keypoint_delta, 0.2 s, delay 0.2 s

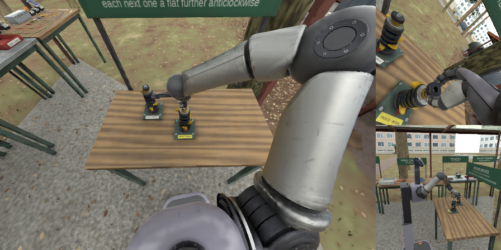R -21 417 390, 0 100 0, 19 0 98, 29, tips 13 19 104, 20 60 105, 5 61 105, -8 36 47. Base. Head -11 57. Camera 628, 0 84 55, 100 0 0

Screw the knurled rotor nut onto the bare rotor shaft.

R501512500502499513496500484t502514497i499493498m500494498r500500500 B500500500 E500500
